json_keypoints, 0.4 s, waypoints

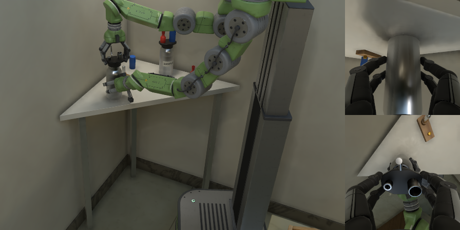R 568 -241 1031, 0 0 -100, -92 -38 0, 80, tips 19 -50 147, 18 46 147, -18 45 147, -18 -49 147. L 571 -248 884, 49 -69 -53, 82 58 0, 67, tips 19 43 147, 18 -40 146, -18 -40 146, -18 43 146. Base. Camera 359 1517 1942, -3 -82 -57, -100 0 6
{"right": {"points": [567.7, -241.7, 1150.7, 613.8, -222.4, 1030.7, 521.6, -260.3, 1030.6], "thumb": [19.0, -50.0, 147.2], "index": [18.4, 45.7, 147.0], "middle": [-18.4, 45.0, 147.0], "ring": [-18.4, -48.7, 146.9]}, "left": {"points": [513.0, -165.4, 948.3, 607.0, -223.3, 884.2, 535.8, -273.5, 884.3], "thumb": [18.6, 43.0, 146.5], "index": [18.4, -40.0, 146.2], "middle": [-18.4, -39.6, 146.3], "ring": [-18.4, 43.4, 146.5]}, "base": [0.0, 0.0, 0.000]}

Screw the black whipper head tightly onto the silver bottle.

{"right": {"points": [571.1, -250.1, 1149.5, 610.7, -233.9, 1029.6, 532.1, -266.2, 1029.5], "thumb": [18.5, -33.8, 146.9], "index": [20.4, 17.7, 143.0], "middle": [-16.4, 18.0, 143.0], "ring": [-16.4, -16.7, 142.9]}, "left": {"points": [512.9, -165.0, 948.7, 601.0, -227.2, 884.8, 541.7, -268.9, 884.8], "thumb": [18.4, 24.8, 144.4], "index": [18.4, -9.7, 139.4], "middle": [-18.4, -9.3, 139.4], "ring": [-18.4, 9.6, 139.5]}, "base": [0.0, 0.1, 0.000]}
